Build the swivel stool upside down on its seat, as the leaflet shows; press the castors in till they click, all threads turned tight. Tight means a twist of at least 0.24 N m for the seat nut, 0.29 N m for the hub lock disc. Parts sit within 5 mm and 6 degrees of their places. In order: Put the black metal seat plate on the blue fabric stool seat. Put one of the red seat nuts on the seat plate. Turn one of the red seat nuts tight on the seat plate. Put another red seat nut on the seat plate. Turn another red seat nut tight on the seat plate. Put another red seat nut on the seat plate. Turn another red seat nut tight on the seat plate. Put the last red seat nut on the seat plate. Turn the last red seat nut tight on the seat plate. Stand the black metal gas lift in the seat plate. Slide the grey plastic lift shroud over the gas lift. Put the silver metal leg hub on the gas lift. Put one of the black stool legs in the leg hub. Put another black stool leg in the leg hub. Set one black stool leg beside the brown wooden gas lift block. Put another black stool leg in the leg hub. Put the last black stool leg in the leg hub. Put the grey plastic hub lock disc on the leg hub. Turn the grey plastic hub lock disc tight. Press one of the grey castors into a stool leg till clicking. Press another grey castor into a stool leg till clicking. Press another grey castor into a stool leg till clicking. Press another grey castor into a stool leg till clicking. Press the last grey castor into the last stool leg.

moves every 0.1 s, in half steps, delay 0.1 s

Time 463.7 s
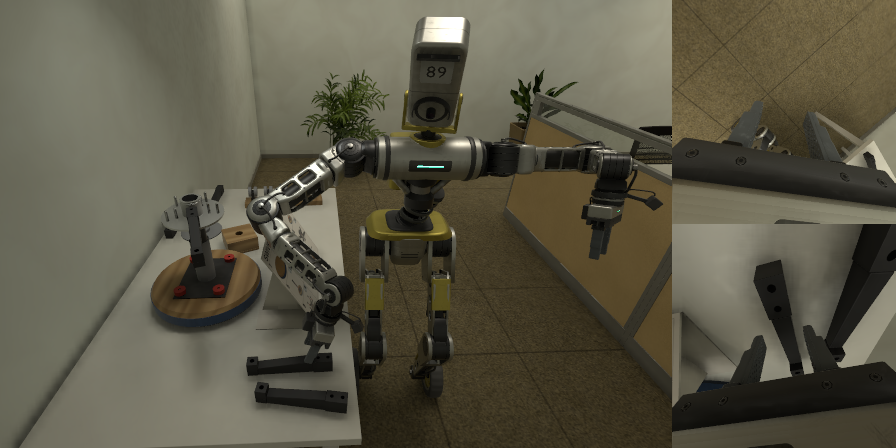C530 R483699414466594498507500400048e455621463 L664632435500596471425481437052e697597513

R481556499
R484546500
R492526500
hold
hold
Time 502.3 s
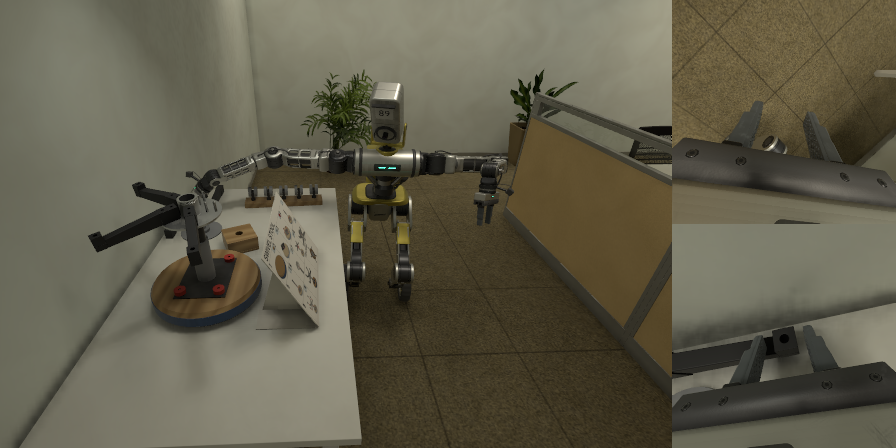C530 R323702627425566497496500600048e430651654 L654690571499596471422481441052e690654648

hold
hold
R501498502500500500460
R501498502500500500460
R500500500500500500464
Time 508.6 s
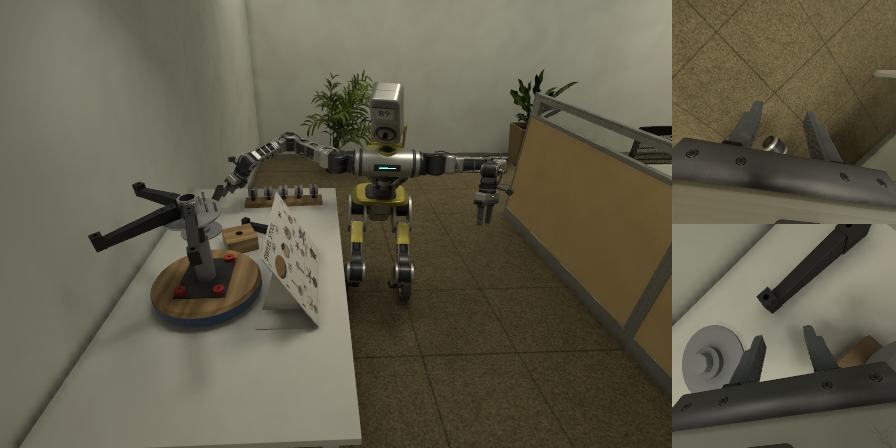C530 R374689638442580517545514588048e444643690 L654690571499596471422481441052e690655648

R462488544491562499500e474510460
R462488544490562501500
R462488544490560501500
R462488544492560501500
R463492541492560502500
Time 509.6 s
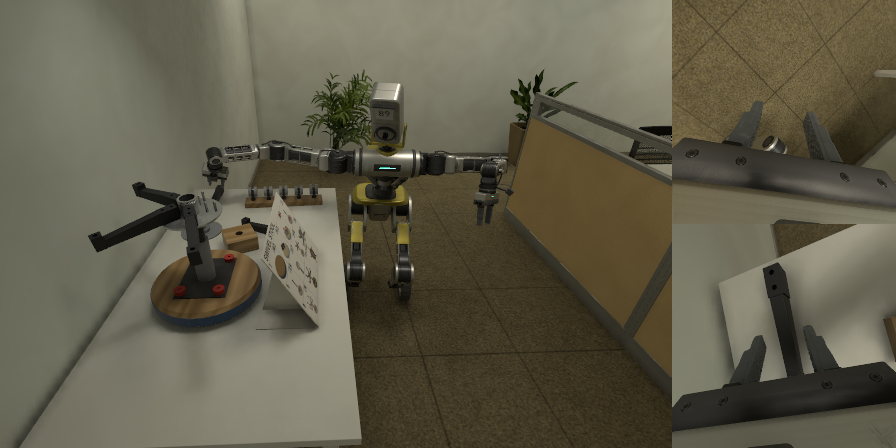C530 R356689661479586547597522504048e432647666 L654690571499596471422481441052e690655648

hold
R490532520
R482564542
R482570543499500498500
R486560534
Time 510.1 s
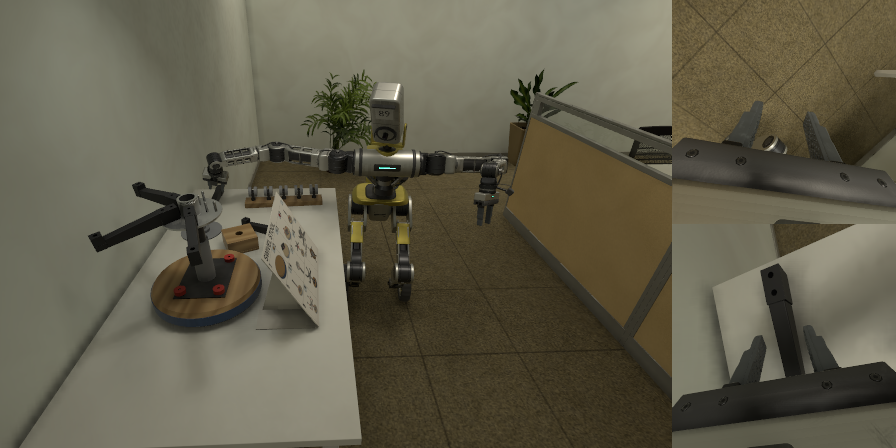C530 R353698666478586547597522504048e432648666 L654690571499596471422481441052e690655648

R488550527500500500500
R490540522
R494522513
hold
hold
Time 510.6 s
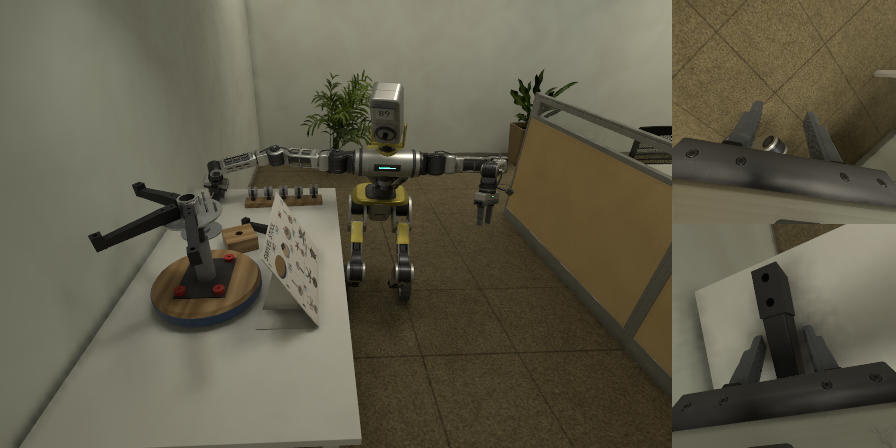C530 R350708672479586547597522504048e431651663 L654690571499596471422481441052e690655648

hold
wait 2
R500500500500500500460
R500500500500500500460
R500500500500500500467
hold
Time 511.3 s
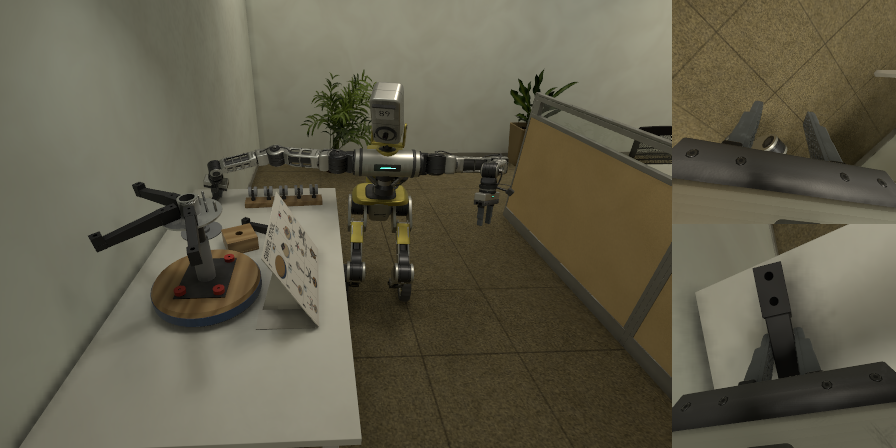C530 R350708672479586547597522504025e432651663 L654690571499596471422481441052e690655648

hold
hold
R500466500
R504428499498500501500
R520410498493500498500
R534406493489500497500
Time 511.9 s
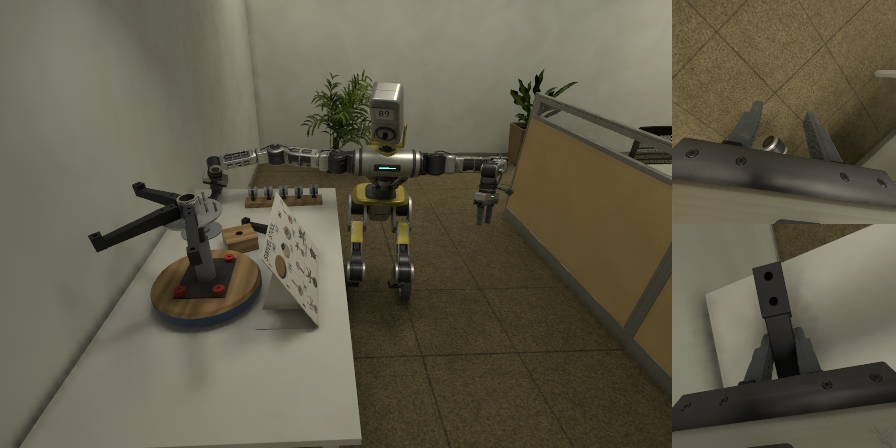C530 R351701672479586546598522504026e432649665 L654690571499596471422481441052e690655648

R546406492486498496500
R554408491484498497500e524478555
R556410492484500497500e524484547
R556412492484500495500e522472535
R556414490484498495500e527450531
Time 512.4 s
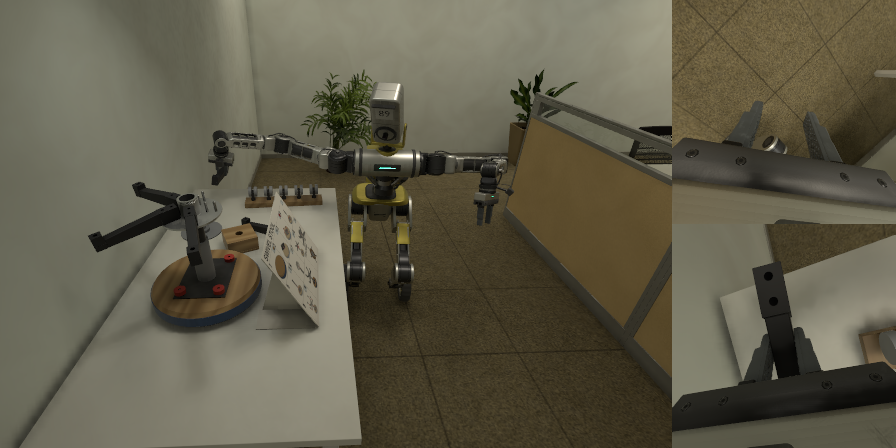C530 R363675670481592535598520503026e438642679 L654689571499596471422481441052e690654648

R556412490486498494500e534436527
R558410490486498494500e536426520
R557412488484500495500e541424516
R557410488484500495500e538432509
R551416490484498495500e537444505
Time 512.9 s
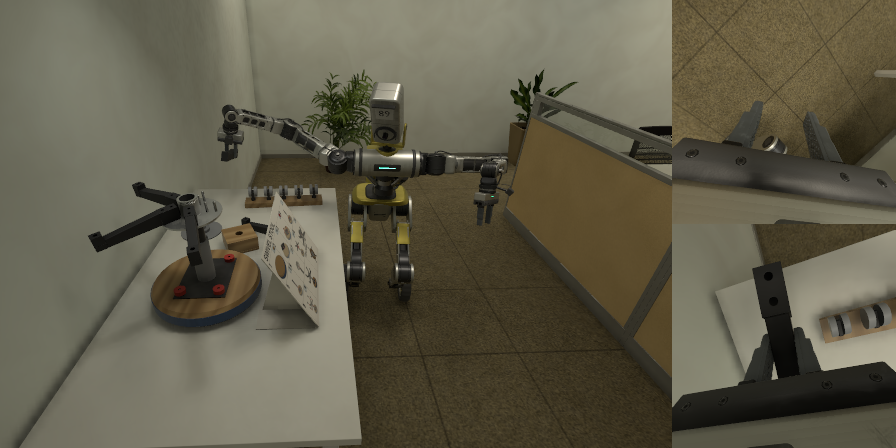C530 R379651667485597521599515502026e447625686 L654689571499596471422481441052e690655648

R532450494
R512484498
R499500498
hold
hold
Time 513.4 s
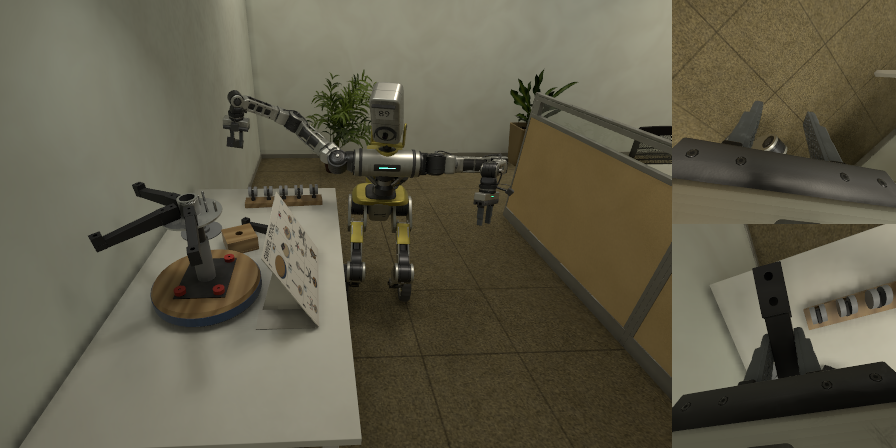C530 R386640666487598514599513501026e452617687 L654689571499596471422481441052e690655648

L500498500
R500490500e501490502 L500490500e500492500
R500474500e501474502 L500476500e500476500
R500458500e500460500 L500462500e500460500
R500450500e501452497 L500450500e499454498
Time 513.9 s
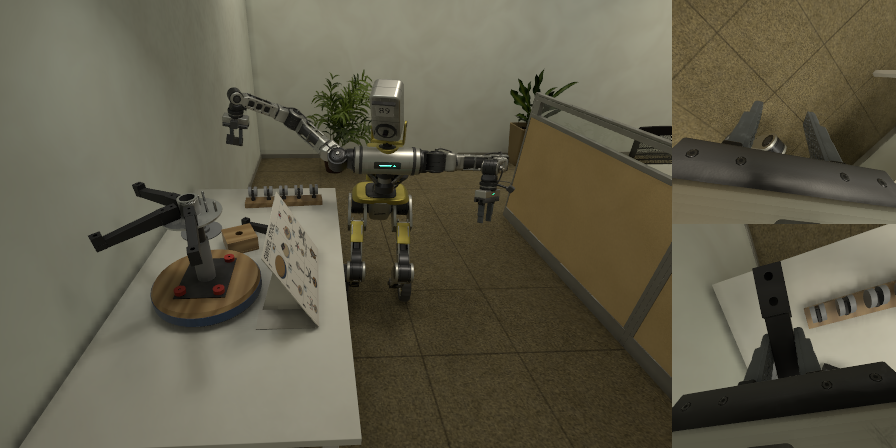C530 R386636666487598514599513501026e451614687 L654685571499596471422481441052e690652647

R500444500e501450496 L500446500e501454496
R500448500e501452497 L500450500e499454498
R500456500e500456500 L500456500e500454500
R500466500e502462506 L500466500e499456503
R502482499e502478508 L500484500e499472504
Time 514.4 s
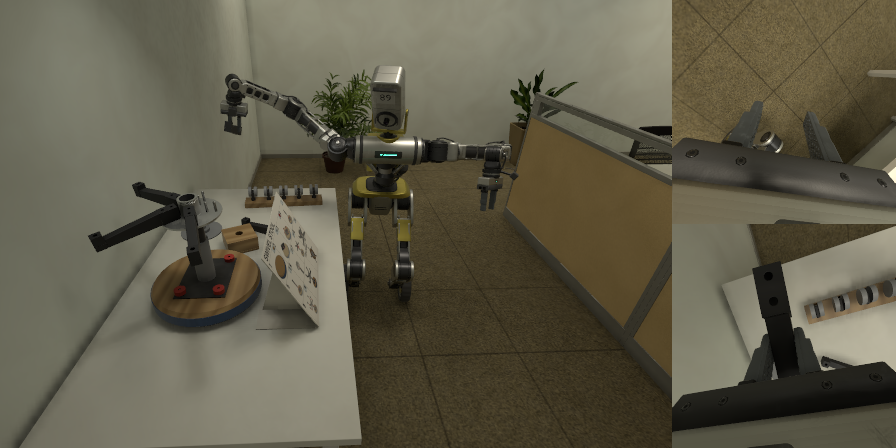C530 R386622666487598514599513501026e451601686 L654672571499596471422481441052e690640647

hold
R500498500
hold
hold
hold
B504500503
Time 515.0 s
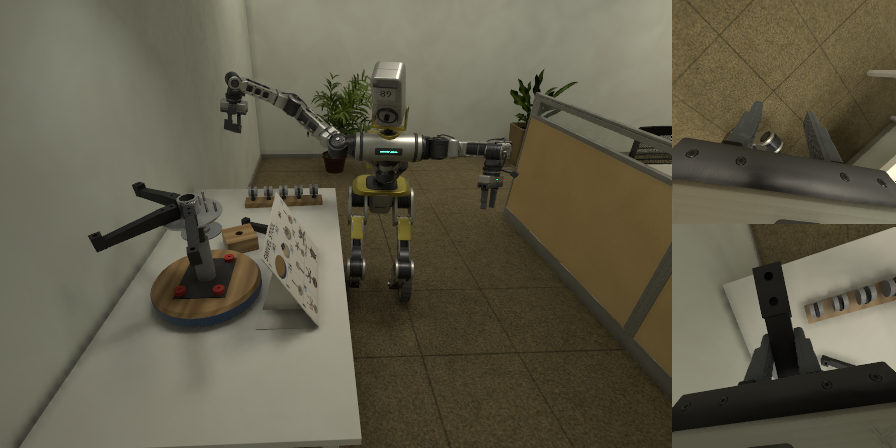C530 R386621666487598514599513501026e452598687 L654671571499596471422481441052e690636648

B513500509
B525500516
B536501524
R501498496 L502500499 B546501531
R501498496 B554502536
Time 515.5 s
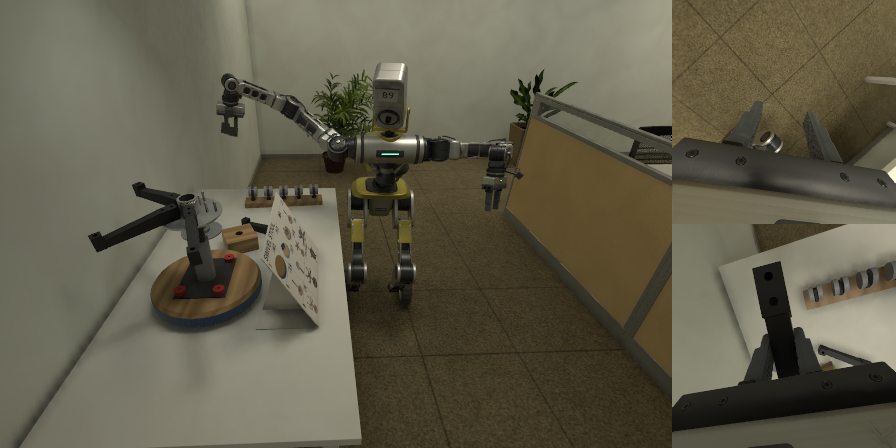C530 R385621648486598513599513506026e450598672 L657671566500596471425481437052e690636644

B559502539
B563502542
B564503543
B564503543
B561503541
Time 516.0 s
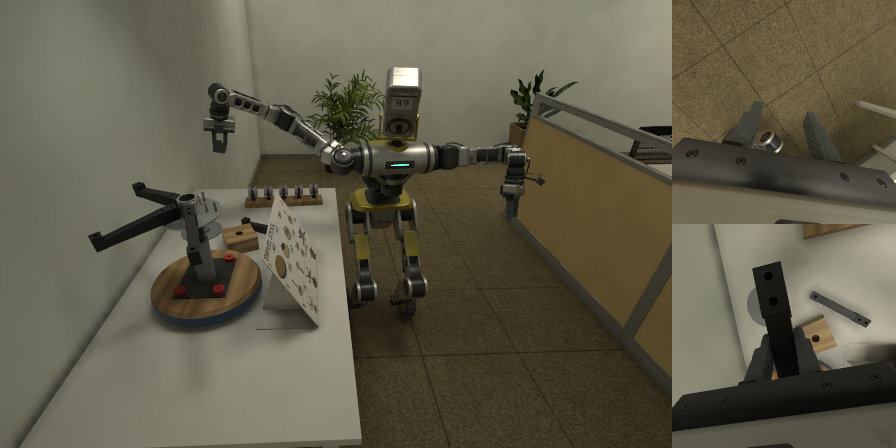C530 R389621588484598511597513521026e450598622 L671671549505596472435481426052e691636631

R500498500498500500500 B556502538
B549501534
B540501528
B530501521
R500498504 B520500513
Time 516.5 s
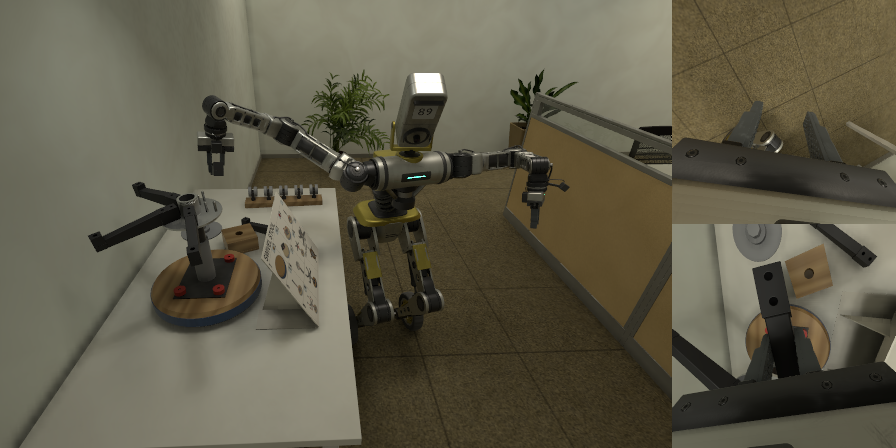C530 R401621536483598509593513534026e456598577 L685671536508596473446481418052e694636620

R500498506 L498500500
hold
hold
hold
hold
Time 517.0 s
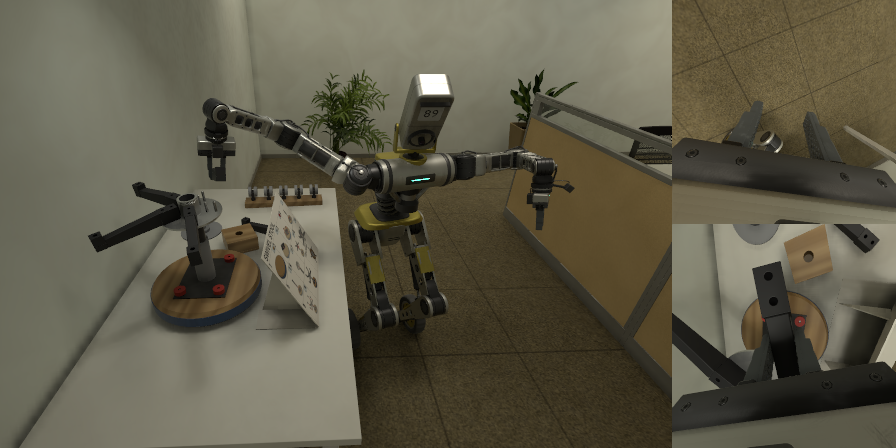C530 R404621528483598508592513536026e458598571 L688671534509596473448481417052e694636618

hold
hold
B503500494
B510500482
B519500469
R500498500 L500502496 B526499457
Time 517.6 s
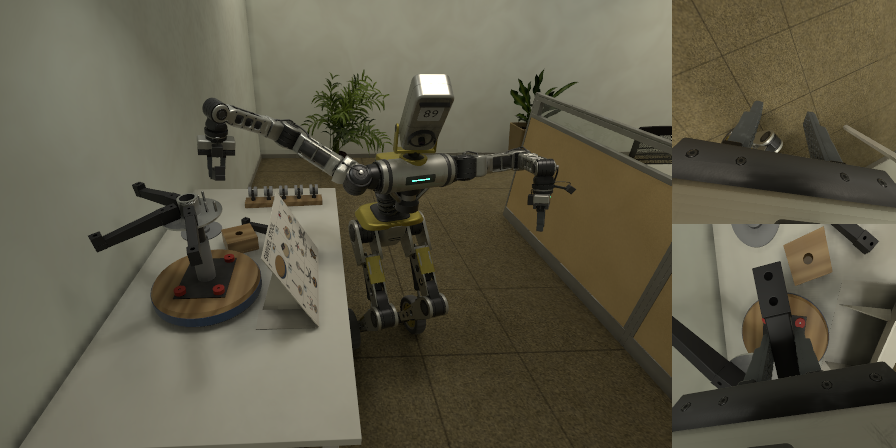C530 R403621531483598508593513534026e458598572 L687671530508596472446481418052e696636613

R500498502 B532498446
B537498437
R500500500 L500500498 B540498431
B542497428
B543497427
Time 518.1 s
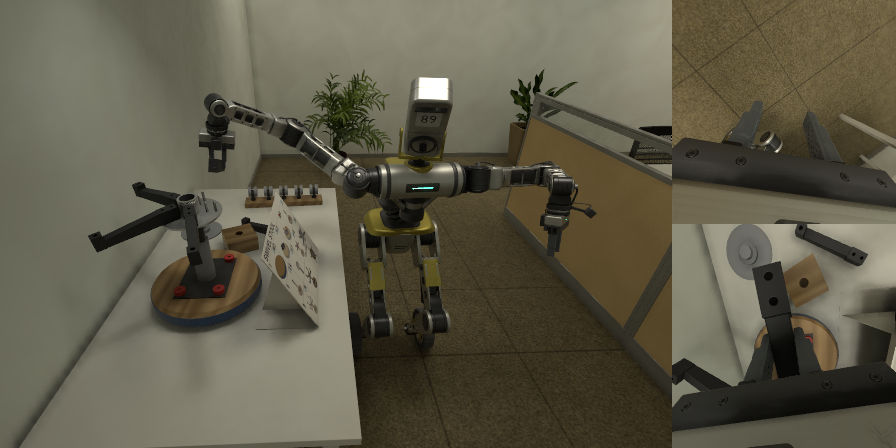C530 R400621550485598512598513514026e463598578 L677671488502596471430481431052e704636568

R500500500 B542497428
B540497432
B536498438
B531498447
R500498500 B525499457
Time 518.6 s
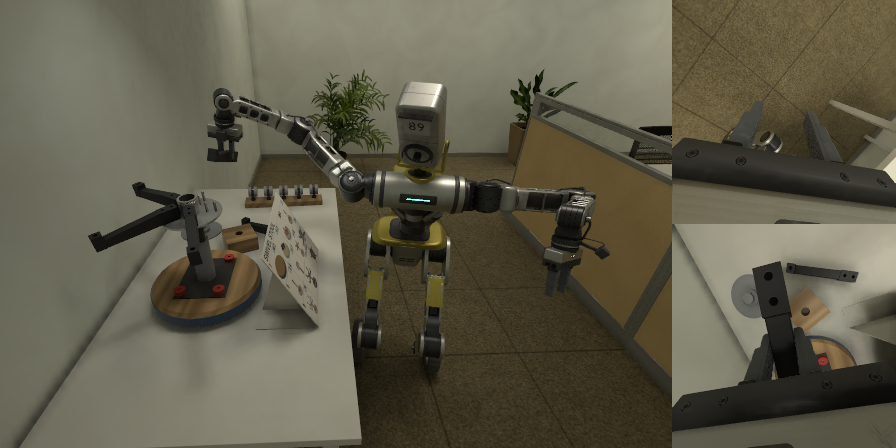C530 R401621574489598515598513487026e470599585 L653671441495596472414481452052e699636511

B518499469
R499498498 L501500502 B510500483
R501498497 L502498503
hold
L501500502
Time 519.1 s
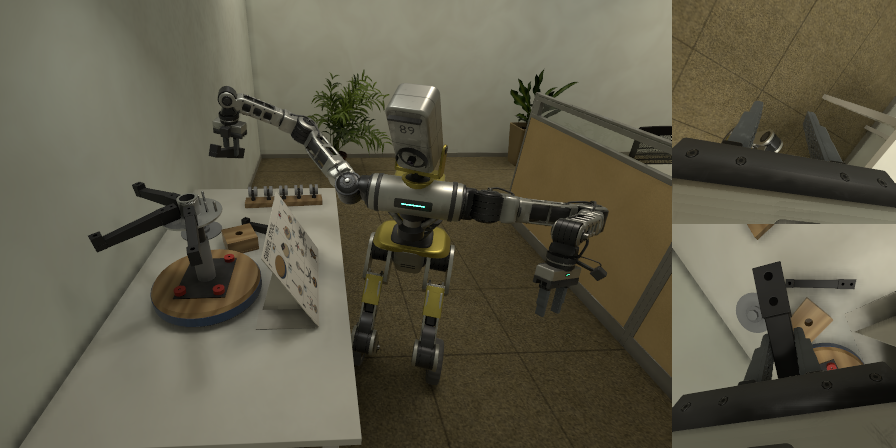C530 R403621582490598517596513477026e472598586 L640671425492596473410481461052e694636490

hold
hold
R517498463503474498500
R536498428508448495500
R542498415510440494500
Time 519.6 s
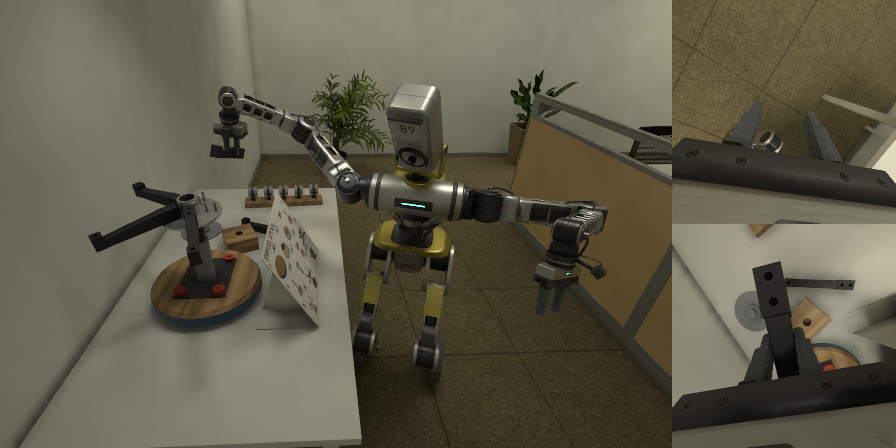C530 R405621579490598517598513485026e473599587 L641671426492596472410481461052e694636491

R542500415509440492500
R541502414510440494500
R539500415510440496500e500494496
R536502414511438498500e508476490
R535504412512438500500e503476486
